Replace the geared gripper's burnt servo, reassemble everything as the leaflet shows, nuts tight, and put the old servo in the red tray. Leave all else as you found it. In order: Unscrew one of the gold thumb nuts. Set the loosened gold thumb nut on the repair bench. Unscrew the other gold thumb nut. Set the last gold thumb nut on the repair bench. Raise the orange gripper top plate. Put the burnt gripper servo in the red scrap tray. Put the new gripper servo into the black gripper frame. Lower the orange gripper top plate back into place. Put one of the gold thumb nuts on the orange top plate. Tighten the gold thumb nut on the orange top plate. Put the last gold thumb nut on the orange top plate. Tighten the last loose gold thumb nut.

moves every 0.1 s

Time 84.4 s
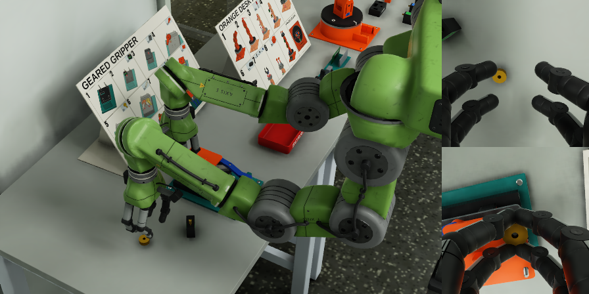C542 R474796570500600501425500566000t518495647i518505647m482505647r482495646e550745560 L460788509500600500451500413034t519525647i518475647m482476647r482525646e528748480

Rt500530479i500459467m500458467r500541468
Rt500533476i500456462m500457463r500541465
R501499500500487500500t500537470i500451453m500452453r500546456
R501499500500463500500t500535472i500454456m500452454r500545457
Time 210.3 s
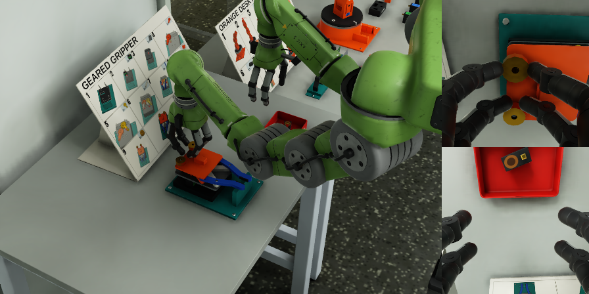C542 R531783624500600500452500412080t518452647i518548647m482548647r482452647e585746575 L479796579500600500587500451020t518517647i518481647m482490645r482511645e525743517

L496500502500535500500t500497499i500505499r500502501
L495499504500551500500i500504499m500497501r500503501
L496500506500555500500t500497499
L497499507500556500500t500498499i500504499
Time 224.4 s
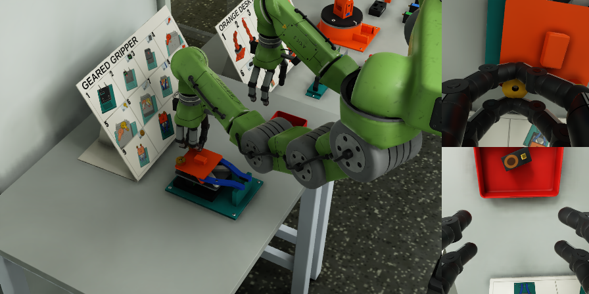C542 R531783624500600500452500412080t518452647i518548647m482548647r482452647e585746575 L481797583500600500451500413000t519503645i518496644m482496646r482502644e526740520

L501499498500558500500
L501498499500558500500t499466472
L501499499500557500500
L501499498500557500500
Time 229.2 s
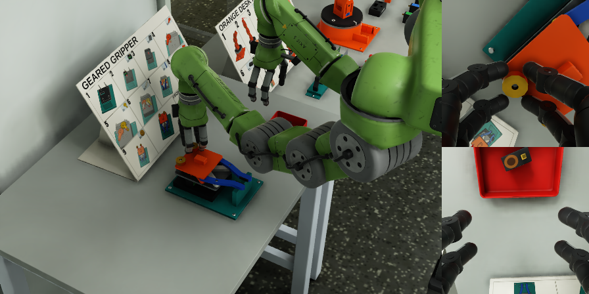C542 R531783624500600500452500412080t518452647i518548647m482548647r482452647e585746575 L481796583500600500537500407012t519514647i518486646m482486647r482514647e526741520

L500501499500445500500t500497500i500502500m500503500r500496500
L500500499500465500500t500494500i500504500m500505500r500494500
hold
L501500498t500494500i500504500m500505500r500494499
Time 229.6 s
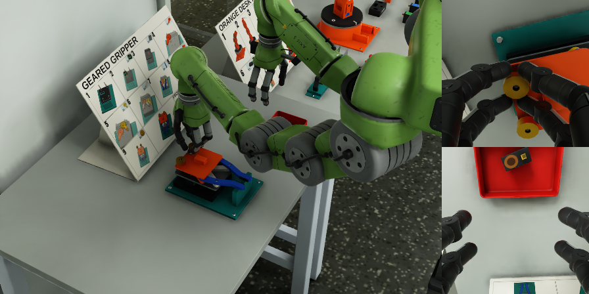C542 R531783624500600500452500412080t518452647i518548647m482548647r482452647e585746575 L481797583500600500571499430003t519509647i518489646m482490647r482509647e526740520

Lt500495499i500504500m500505500r500494499
Lt500496500i500504500m500505500
Li500505500r500499500
Lt500499499i500501499m500502499r500498499
Lt500483490i500523487m500525486r500475486
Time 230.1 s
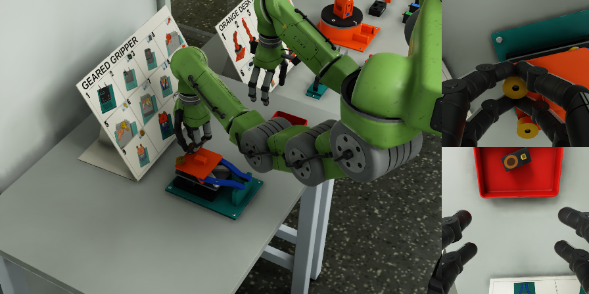C542 R531783624500600500452500412080t518452647i518548647m482548647r482452647e585746575 L481797583500600500571500430000t519506647i518492647m482493647r482507647e526740520

Lt500469479i500540470m500541468r500458468
Lt500465474i500546461m500546459r500453458
L501498498501513500500i500545462m500544460r500453459
L501498498501535500500t499468476m500544461
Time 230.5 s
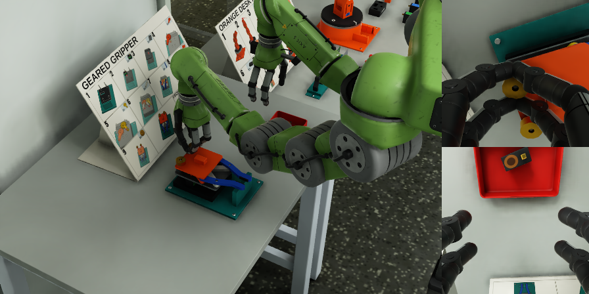C542 R531783624500600500452500412080t518452647i518548647m482548647r482452647e585746575 L481797583500600500560500420000t519502645i518493646m482496645r482505646e526741520

L501499499500551500500t499471478i500543466m500542465r500456463
L501498499500557501500t499472480i500542468m500540467r500457466
L501498498500557500500t500469476i500545462m500544461r500454460
L501499498500557500500t500466472i500548456m500547455r500451453
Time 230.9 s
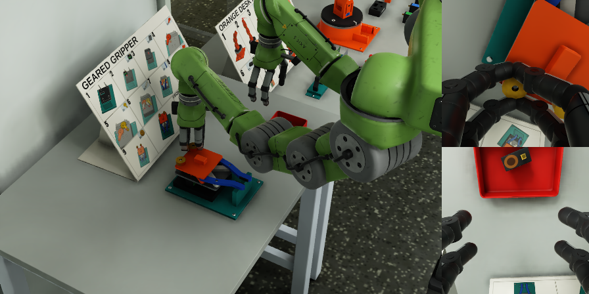C542 R531783624500600500452500412080t518452647i518548647m482548647r482452647e585746575 L481797583500600500481500402000t519502645i518493646m482496645r482505646e526740520

L500499499500558500500t500464470i500550453m500548452r500450450
L501498499500557500500
L501498498500557500500
L500499498501557500500
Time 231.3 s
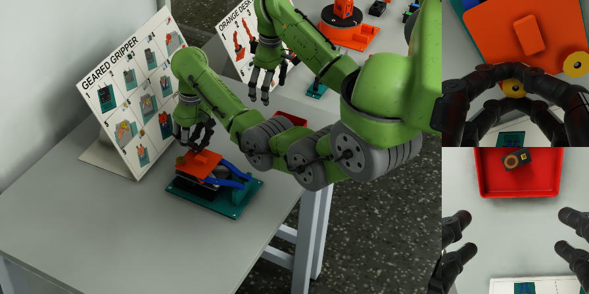C542 R531783624500600500452500412080t518452647i518548647m482548647r482452647e585746575 L481797583500600500413500451000t519501645i518493646m482497645r482505646e526739520

L500499498500557500500
L500499498500557500500
L500499498500557500500
L500499498500558500500
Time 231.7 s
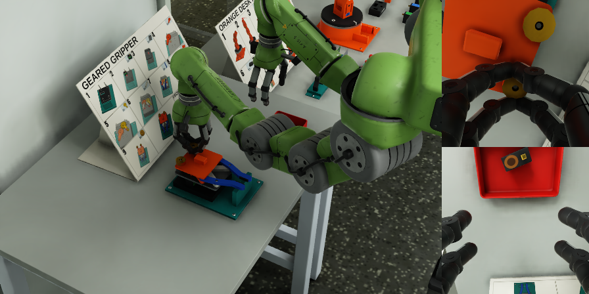C542 R531783624500600500452500412080t518452647i518548647m482548647r482452647e585746575 L481797583500600500406500533000t519501645i518493646m482497645r482505646e526738520

L501499498501558500500
L501499498501557500500
L500499498500557500500
L500499498500557501500
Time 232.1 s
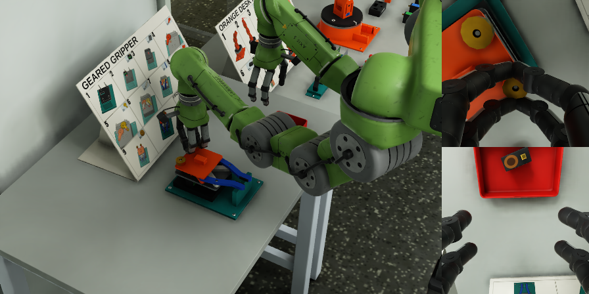C542 R531783624500600500452500412080t518452647i518548647m482548647r482452647e585746575 L481797583500600500464501593000t519501645i518493646m482497645r482505646e526737520

L500499499501557500500
L500499498500557500500
L500499498500557500500
L500499499501558500500
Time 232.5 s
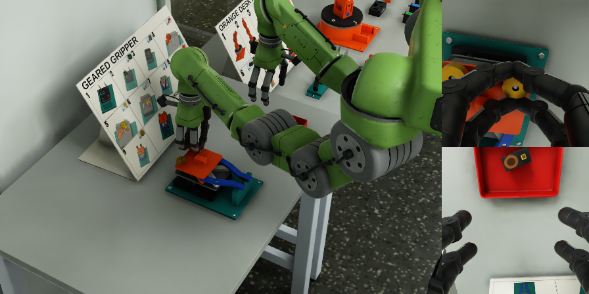C542 R531783624500600500452500412080t518452647i518548647m482548647r482452647e585746575 L481797583500600500547500588000t519501645i518493645m482497645r482505646e526735520

L500499499501558500500
L501499498500557500500
L501499498500544500500t499468474i500547459m500545458r500453457
L500499499500522500500t499484488i500530480m500527480r500470479
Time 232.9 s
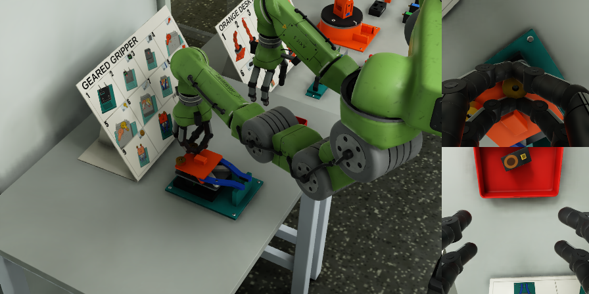C542 R531783624500600500452500412080t518452647i518548647m482548647r482452647e585746576 L481797583500600500593500536000t519501645i518493646m482497645r482505646e526733520

Lt499504499i500504497m500501497r500497496
Lt500512502i500493501m500490501r500508500
Lt500510502r500508501
Lm500492502
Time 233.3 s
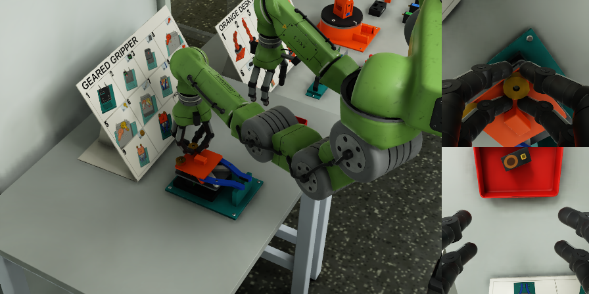C542 R531783624500600500452500412080t518452647i518548647m482548647r482452647e585746575 L481797583500600500594500535008t519512646i518488646m482489646r482511646e526733520

Lt500503501r500505501
Lr500502500
L501497498500486500500
L501494498500463500500
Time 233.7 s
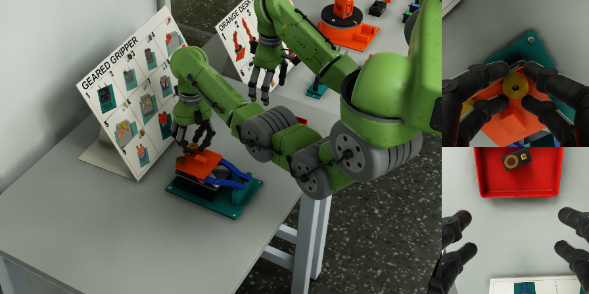C542 R531783624500600500452500412080t518452647i518548647m482548647r482452647e585746575 L481796583500600500587500549011t519514647i518486646m482486647r482514646e526733520

L501492498500447500500
L501491498500442500500
L500493498500442500500t500505500i500494500m500495500r500505500
L499497498500444500500t500510500i500490500m500490500r500509500
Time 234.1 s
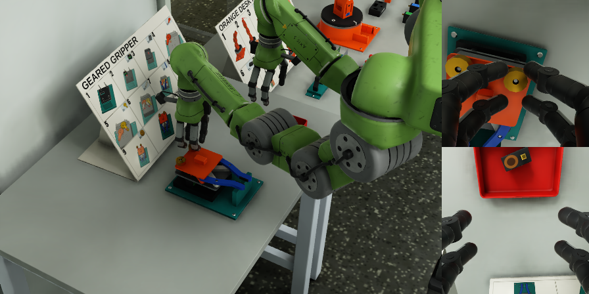C542 R531783624500600500452500412080t518452647i518548647m482548647r482452647e585746575 L481793583500600500520500598016t519516647i518484646m482484647r482516646e526734520

L498499498500446500500i500491500m500491500
L498499498500447500500
L498499498500447500500
L498499498500447500500
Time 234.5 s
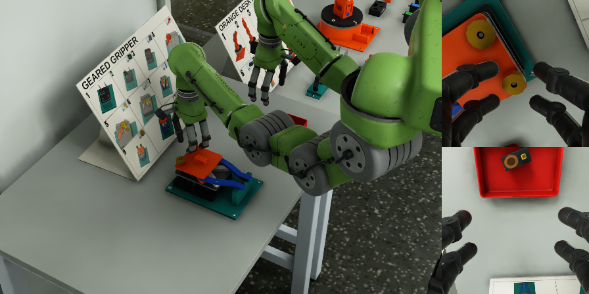C542 R531783624500600500452500412080t518452647i518548647m482548647r482452647e585746575 L480793583500600500444500583031t519524647i518477647m482477647r482523646e525736520

L499499498500447500500
L499499498500446500500
L498499498500446500500
L498499498500447500500
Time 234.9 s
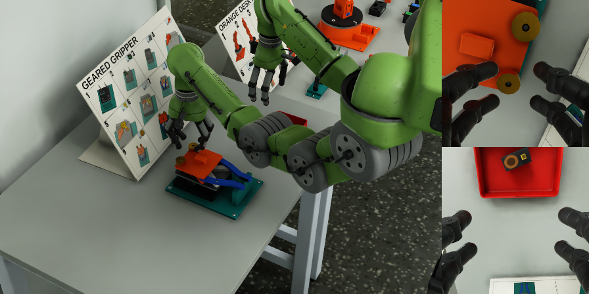C542 R531783624500600500452500412080t518452647i518548647m482548647r482452647e585746575 L479793583500600500401500516031t519524647i518476647m482477647r482523646e525737520

L498499498500447500500
L499500498500447500500
L498499499500447500500
L498499498500447500500
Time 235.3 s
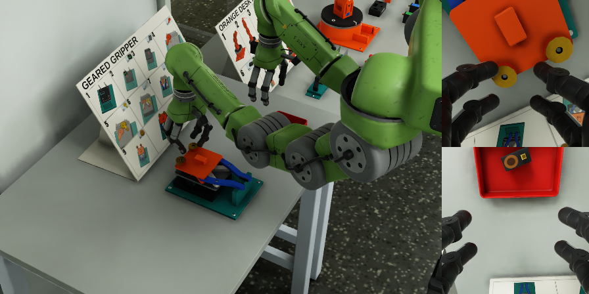C542 R531783624500600500452500412080t518452647i518548647m482548647r482452647e585746575 L478793583500600500419500441031t519524647i518476647m482477647r482523646e524737520

L498499498500446500500
L499499498500447500500
L499499498500447500500
L499500498500447500500
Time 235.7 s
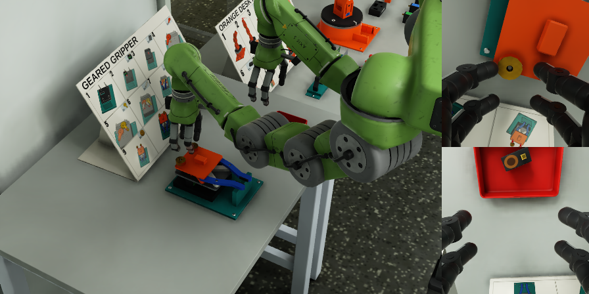C542 R531783624500600500452500412080t518452647i518548647m482548647r482452647e585746575 L477794582500600500486500401031t519524647i518476647m482477647r482523646e524737520

L499501498500458500500
L499504498500480500500
L500506498501495500500
L501507499
